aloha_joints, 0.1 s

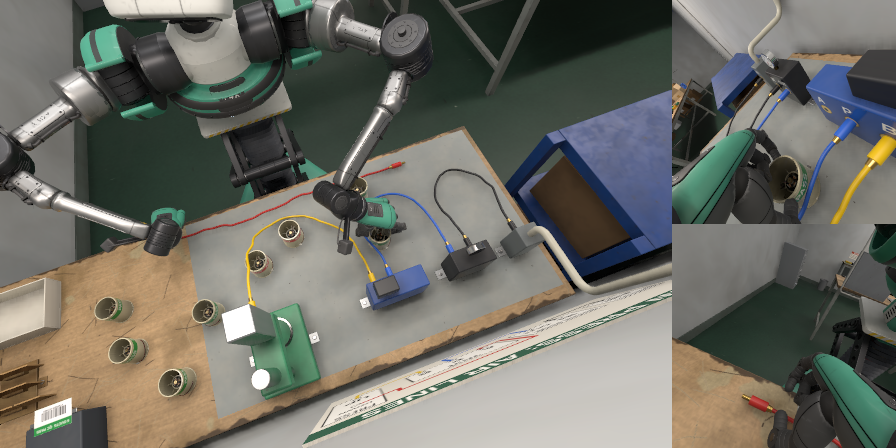R joints 120 55 -129 113 -68 101 58, 336 -302 838, -1 -32 -95, -100 2 1, 14, tips 17 27 106, 17 67 108, 7 44 74, -10 40 66, -22 39 60. L joints 114 37 -117 97 -109 96 -46, 548 230 851, 0 0 -100, -27 -96 0, 32, tips 16 -15 110, 16 -80 111, 7 -44 65, -10 -41 57, -21 -40 53. Torso joints 196. Base. Camera 804 84 1609, -39 6 -92, 34 94 -8
[1.983, 0.646, -2.039, 1.700, -1.902, 1.667, -0.798, 0.33, 0.016, -0.015, 0.110, 0.016, -0.080, 0.111, 0.007, -0.044, 0.065, -0.010, -0.041, 0.057, -0.021, -0.040, 0.053, 2.098, 0.968, -2.253, 1.976, -1.182, 1.765, 1.015, 0.14, 0.017, 0.027, 0.106, 0.017, 0.067, 0.108, 0.007, 0.044, 0.074, -0.010, 0.040, 0.066, -0.022, 0.039, 0.060, 0.196, 0.000, 0.000, 0.000]

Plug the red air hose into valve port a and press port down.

[1.982, 0.645, -2.039, 1.697, -1.902, 1.667, -0.800, 0.18, 0.016, -0.022, 0.109, 0.016, -0.073, 0.110, 0.007, -0.044, 0.063, -0.010, -0.041, 0.057, -0.021, -0.041, 0.051, 2.098, 0.968, -2.253, 1.976, -1.183, 1.765, 1.015, 0.15, 0.017, 0.026, 0.106, 0.017, 0.068, 0.108, 0.007, 0.044, 0.073, -0.010, 0.040, 0.066, -0.021, 0.039, 0.060, 0.196, 0.000, 0.000, 0.000]
